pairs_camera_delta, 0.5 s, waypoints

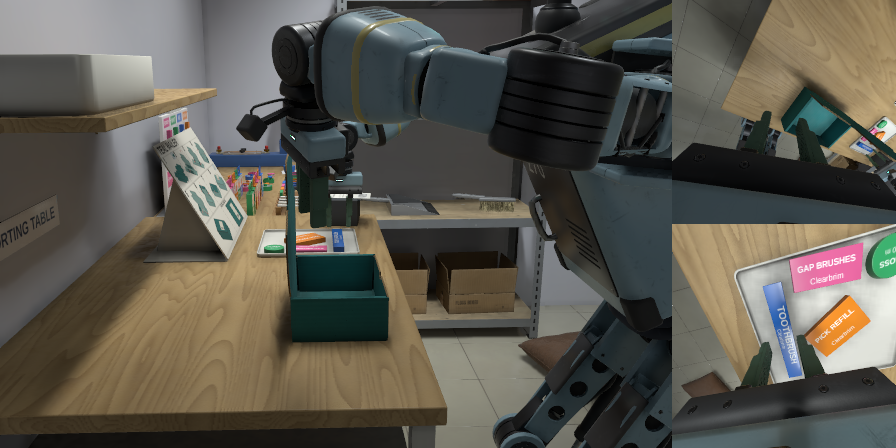R 7 -6 1568, -1 97 23, -100 0 -2, 36. L -32 -18 846, -1 88 47, -38 -44 81, 36. Base. Camera 439, -1 -97 -25

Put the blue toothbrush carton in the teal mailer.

R: position x=-5 y=+37 z=+15 rotation rx=+0.3 ry=-0.4 rz=-0.1 | L: position x=+0 y=+0 z=+0 | base forward=+0 left=+0 turn_left=+0.0
